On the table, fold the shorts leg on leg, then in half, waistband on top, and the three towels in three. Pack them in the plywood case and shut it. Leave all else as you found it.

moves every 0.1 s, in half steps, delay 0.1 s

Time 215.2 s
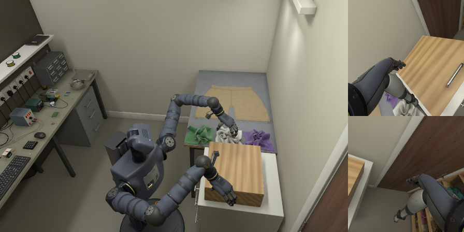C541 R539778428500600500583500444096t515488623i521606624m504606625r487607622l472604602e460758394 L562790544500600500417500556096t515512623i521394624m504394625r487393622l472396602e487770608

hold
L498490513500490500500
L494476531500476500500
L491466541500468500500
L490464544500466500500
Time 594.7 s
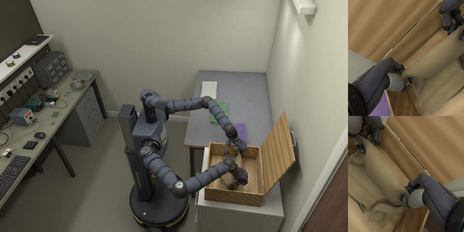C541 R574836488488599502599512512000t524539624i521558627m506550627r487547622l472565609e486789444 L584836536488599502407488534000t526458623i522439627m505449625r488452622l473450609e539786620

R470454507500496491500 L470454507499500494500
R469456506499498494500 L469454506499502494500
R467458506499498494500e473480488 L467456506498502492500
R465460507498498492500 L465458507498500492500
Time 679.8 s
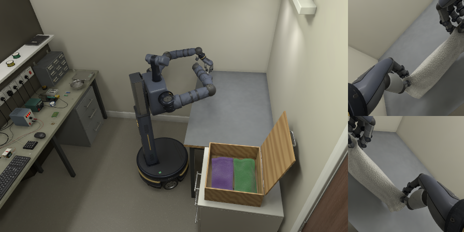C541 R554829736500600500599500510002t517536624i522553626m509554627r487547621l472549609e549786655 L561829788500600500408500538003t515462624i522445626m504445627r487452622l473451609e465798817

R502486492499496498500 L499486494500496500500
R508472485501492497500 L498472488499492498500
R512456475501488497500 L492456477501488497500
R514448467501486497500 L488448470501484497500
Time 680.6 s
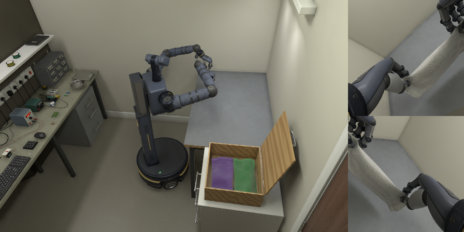C541 R558815728502600500597498525002t517536624i522553626m509554627r487547621l472549609e550781643 L558815780503600501403503524003t514462624i522445626m504444627r487452622l473451609e464791817

R514458463501480497500e499484444 L475460461499478498500
R513462461500478500500 L470462457499476498500
R511464462500478500500 L468464454501474497500
R512468464501478497500 L468468454502474499500
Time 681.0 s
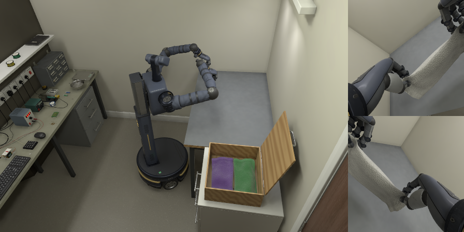C541 R561805719504600501591496541002t518536624i522553626m509554627r487547621l472549609e550778629 L552805771505600501400505505003t513462624i522445626m504444627r487452622l473451609e464785816

R511476469501482497500 L474474460500480500500
R508484477500486500500 L480482472500486500500
R503492489 L490492485500492500500
L496498497
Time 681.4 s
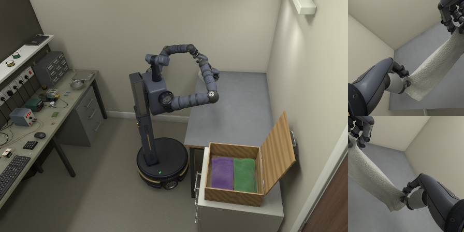C541 R564801713505600502585495552002t518536624i522553626m509554627r487547621l472549609e549778622 L547800763505600502401506491003t513462624i522445626m504444627r487451622l473451609e467781814

R498500501
hold
hold
hold
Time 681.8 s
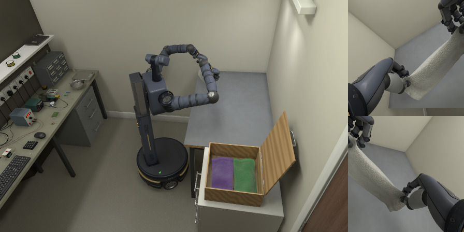C541 R563801713505600502585495552002t518536624i522553626m509554627r487547621l472549609e549778622 L547801763505600502401505491003t513462624i522445626m504444627r487451622l473451609e467781814

hold
hold
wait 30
B500500497
B500500492
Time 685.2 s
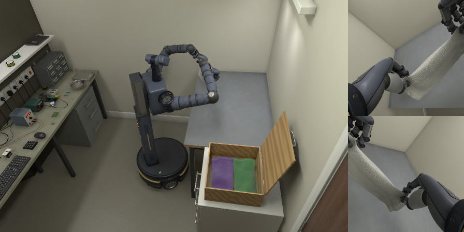C541 R563801713505600502585495552002t518536624i522553626m509554627r487547621l472549609e549778622 L547801763505600502401505491003t513462624i522445626m504444627r487451622l473451609e467781814

B500500486
B500500481
B500500475
R501500497 L501500497 B500500470
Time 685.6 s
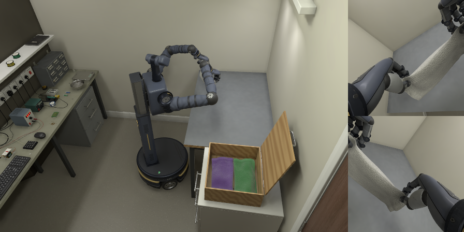C541 R565801706505600501588495547002t518536624i522553626m509554627r487547621l472549609e546778616 L551801757505600502400505496003t513462624i522445626m504444627r487451622l473451609e474781812

B500500466
B500500461
B500500456
R499498498 B500500451
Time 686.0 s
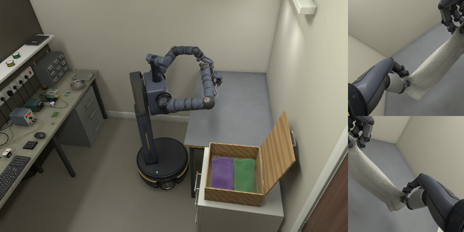C541 R567801691505600501593495537002t518536624i522553626m509554627r487547621l472549609e538778604 L559801743505600501400505508003t514462624i522445626m504444627r487451622l473451609e489781807

B500500448
L499498498 B500500443
R499500498 Lt506463480 B500500439
B500500435
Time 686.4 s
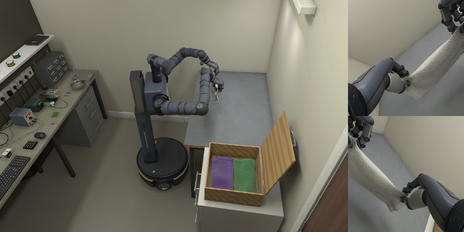C541 R567800671505600500597495523002t517536624i522553626m509554627r487547621l472549609e527778592 L567801724505600500403505522003t514462624i522445626m504444627r487452622l473451609e504781799

L499500498 B500500432
B500500429
B500500426
B500500423
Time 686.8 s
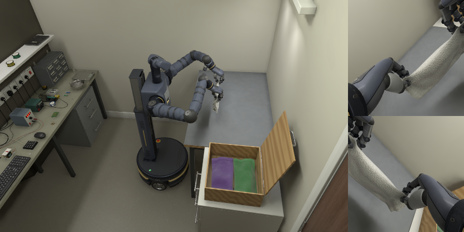C541 R562801644505600499600495502002t516536624i522553626m509554627r487547621l472549609e507778575 L573801695505600499409505542002t515462624i522445626m504444627r487452622l473451609e527781783

R499498498 Li497524489 B500500421
Lm501516492 B500500419
B500500417
B500500415
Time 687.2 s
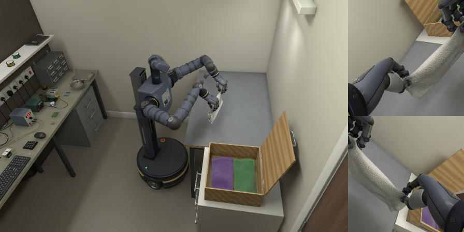C541 R549800615505600498597495478002t516536624i522552626m509554627r487547621l472549609e480778561 L572801662505600498422505562002t516462624i522445626m506444627r487452622l473451609e548781758

L499498498t504463480 B500500414
B500500414
B500500413
R498500501 Lm499516492 B500500413
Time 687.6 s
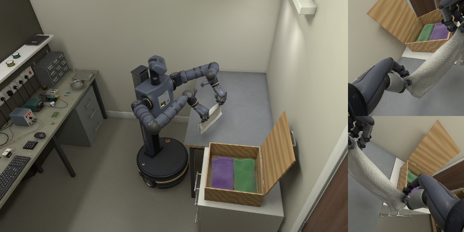C541 R528800587504600497589495454002t515536624i522552626m510555628r487547621l472549609e448778553 L563801627504600497441505580002t518461624i522444627m506445627r487452622l473451609e564781727

B500500413
B500500414
B500500415
B500500416
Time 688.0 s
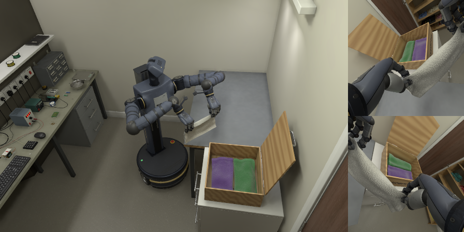C541 R497801565503600496571495430002t514536624i522552626m510555628r487547621l472549609e406778556 L542801593503600496466505594002t520461624i523444627m510445627r487452622l473451609e572781683

B500500417
B500500419
B500500422
L501500502 B500500424
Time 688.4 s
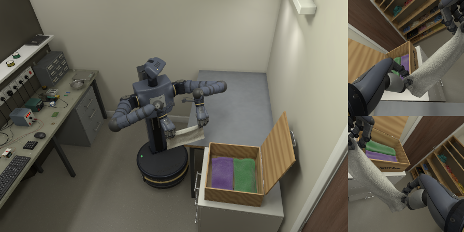C541 R471801554502600495555495417001t513537624i522551626m510555628r487547621l472549609e383778564 L520801572502600495487505599002t521461624i522444627m509445627r487453622l473451609e570781658

Rt507538480 B500500427
B500499430
B500499434
B500499437
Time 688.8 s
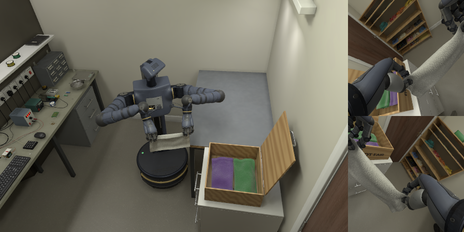C541 R442801549501600495535495407001t512537624i522551626m510555628r487547621l472549609e358778578 L495801556501600495509505599002t521461624i522444627m509446627r487453622l473451609e561781629

B500499441
B500499445
B499499450
B499499454
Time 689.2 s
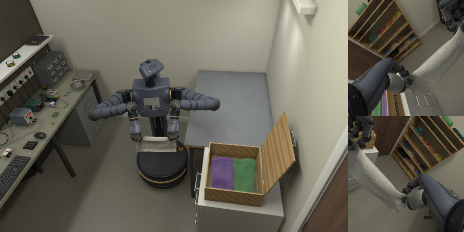C541 R419801550500600495519495402001t512537624i522551626m510555628r487547621l472549609e341778594 L472801548500600495526505596002t522461624i522444627m509446627r487453622l473451609e550781607

R503498501 L504498503 B500499459
B500499463
B500499469
B500499474
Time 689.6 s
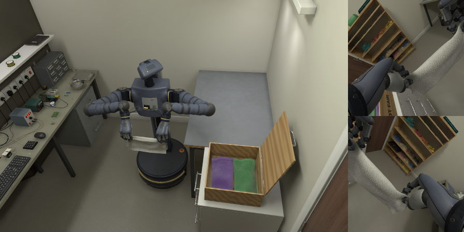C541 R404800553499600495507495400001t511537624i522550625m510555628r487547621l472549609e331778606 L456801544499600495538505592001t522461624i522443627m509446627r487453622l473451609e540781593

R501500502 B500499479
B500499484
R503500501 L503500501 B500499489
B500499494
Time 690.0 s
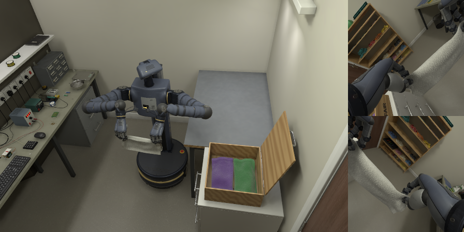C541 R396801555499600495500495400001t511537624i522550625m510555628r487547621l472549609e326778614 L447800543499600495543505590001t523461624i522443627m509446627r487453622l473451609e533781585

Li497526488 B502499498
B508499500
B516499502
B525500505
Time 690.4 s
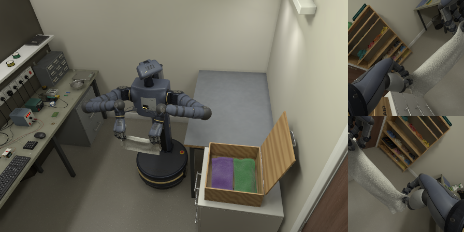C541 R394800554499600495499495400001t511537624i522550625m510555628r487547621l472549609e325778614 L446800542499600494545506589001t522461624i521443627m509446627r487453622l473451609e532781583

B534500508
B541500508
B547500507
B553501508
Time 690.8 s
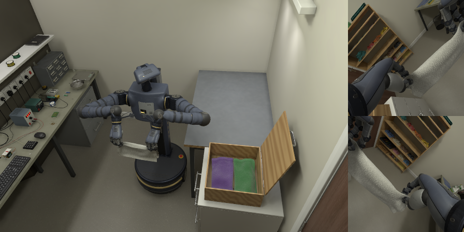C541 R391800539499600495499495400001t511537624i522550625m510555628r487547621l472549609e322778601 L442800526499600495545505589001t522461624i521443627m509446627r487453622l473451609e528781569

B559501508
B564501506
B567501504
B569501505
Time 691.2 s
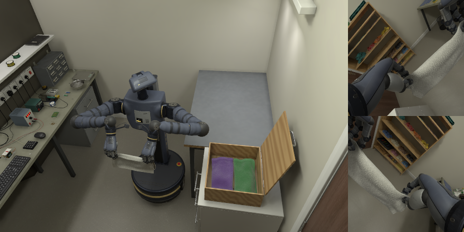C541 R385800509499600495500495400001t511537624i522550625m510555628r487547621l472549609e315778568 L436801497499600495544505590001t522461624i521443627m509446627r487453622l473451609e522781539

B571502504
B571502503
B570501501
B569501499
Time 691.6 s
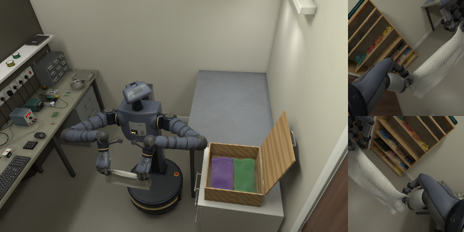C541 R380801479499600495501495400001t511537624i522550625m510555628r487547621l472549609e309778537 L431801467499600495543505590001t522461624i521443627m509446627r487453622l473451609e516781510

B566501500
B562501500
B558501499
B553501499
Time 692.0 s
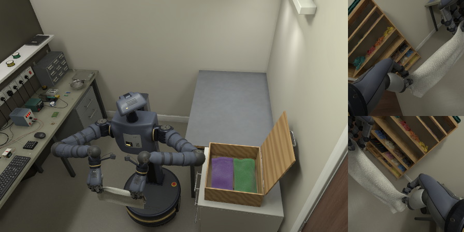C541 R375801455499600495501495400001t511537624i522550625m510555628r487547621l472549609e305778516 L426801443499600495543505590001t522461624i521443627m509446627r487453622l473451609e512781489

B546501499
B539501499
B532501498
B524501498
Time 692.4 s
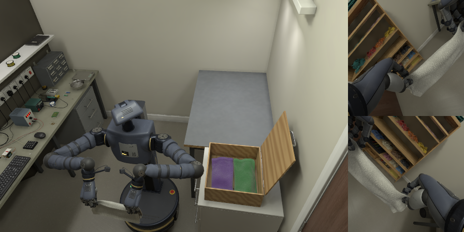C541 R371801435499600495502495400001t511537624i522550625m510555628r487547621l472549609e301778496 L423801424499600495542505590001t522461624i521443627m509446627r487453622l473451609e508781470

B515501498
B507501498
hold
hold
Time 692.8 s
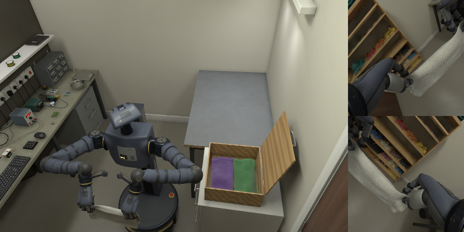C541 R369801430499600495501495400001t511537624i522550625m510555628r487547621l472549609e299778489 L420801419499600495543505590001t522461624i521443627m509446627r487453622l473451609e506781462

hold
hold
hold
hold
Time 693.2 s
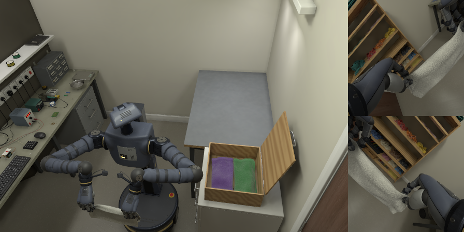C541 R370801430499600495501495400001t511537624i522550625m510555628r487547621l472549609e299778489 L421801419499600495543505590001t522461624i521443627m509446627r487453622l473451609e506781462

hold
B500500500
hold
hold
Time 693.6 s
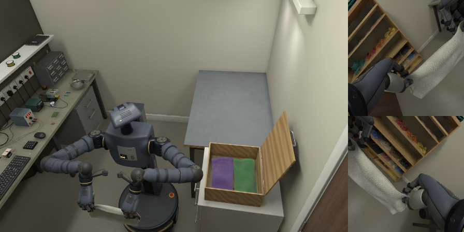C541 R370800431499600495501495400001t511537624i522550625m510555628r487547621l472549609e299778489 L421800419499600495543505590001t522461624i521443627m509446627r487453622l473451609e506781462

hold
hold
hold
hold
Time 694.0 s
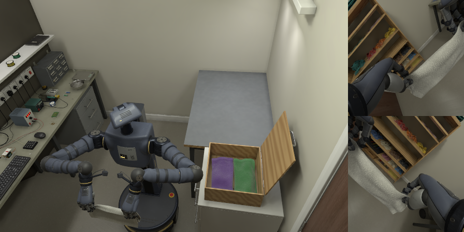C541 R370800431499600495501495400001t511537624i522550625m510555628r487547621l472549609e299778489 L421801419499600495543505590001t522461624i521443627m509446627r487453622l473451609e506781462

hold
hold
hold
hold
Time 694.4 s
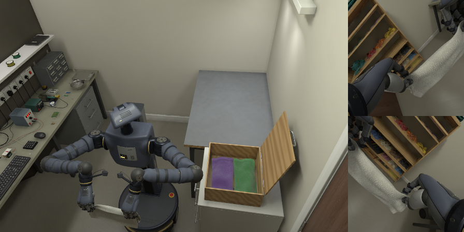C541 R370800431499600495501495400001t511537624i522550625m510555628r487547621l472549609e299778489 L421801419499600495543505590001t522461624i521443627m509446627r487453622l473451609e506781462

hold
hold
hold
hold
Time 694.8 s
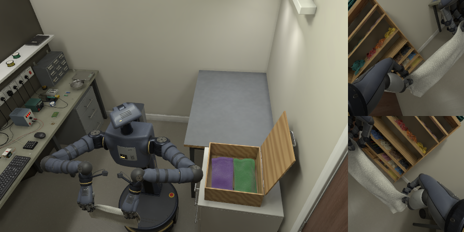C541 R370800431499600495501495400001t511537624i522550625m510555628r487547621l472549609e299778489 L421801419499600495543505590001t522461624i521443627m509446627r487453622l473451609e506781462

hold
hold
hold
hold
hold
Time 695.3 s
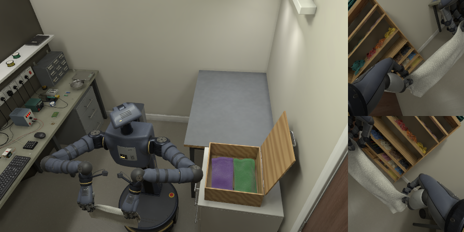C541 R370800431499600495501495400001t511537624i522550625m510555628r487547621l472549609e299778489 L421801419499600495543505590001t522461624i521443627m509446627r487453622l473451609e506781462

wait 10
B500500502
B502500508
B503500516
B504500523
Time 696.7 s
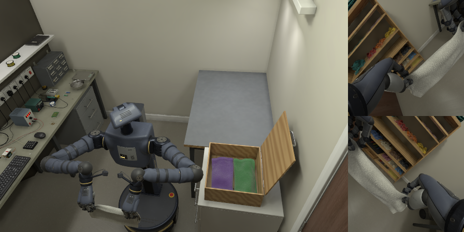C541 R371800430499600495503495400001t511537624i522550625m510555628r487547621l472549609e300778486 L423800419499600494541505591001t522461624i521443627m509446627r487453622l473451609e508781464

R504500498 B505500529
L503500501 B507500536
B508500542
B510500548
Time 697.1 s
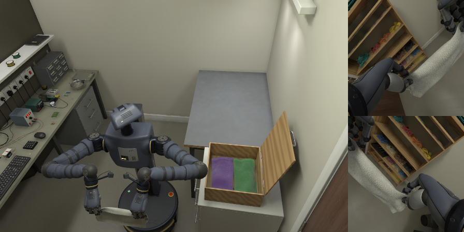C541 R381800425499600495510495401001t511537624i522550625m510555628r487547621l472549609e306778476 L433800419500600494534505594001t522461624i521443627m509446627r487453622l473451609e514781469

B511500553
R503500501 L503500501 B511501559
B512501564
B513501568
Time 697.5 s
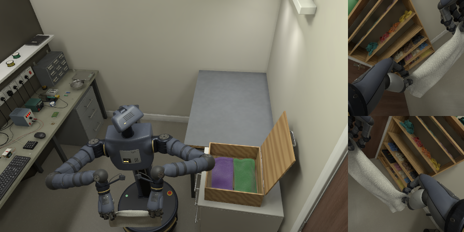C541 R402801418500600495526495404001t512537624i522550625m510555628r487547621l472549609e319778456 L455801420500600495519505598002t522461624i521444627m509446627r487453622l473451609e526781483

B514501571
B514501575
B515501578
L501498502 B515501581
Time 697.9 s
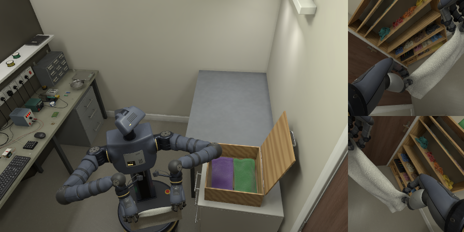C541 R432801414501600495546495411001t512537624i522550625m510555628r487547621l472549609e342778434 L482801427502600495497505600002t521461624i521444627m509446627r487453622l473451609e539781504

B516501583
R501498502500498500500 L501498502500498500500 B516502584
B516502585
B516502584
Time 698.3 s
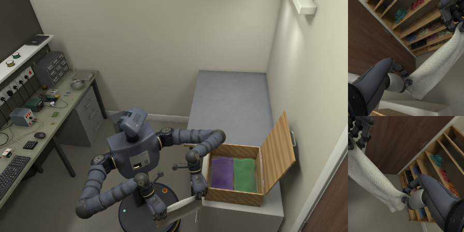C541 R466800418502600495567495426001t512537624i522550625m510555628r487547621l472549609e374778414 L512800443503600495472505596002t520461624i522444627m509445627r487453622l473451609e547781532

B516502582
B515502581
B515502580
B515502579
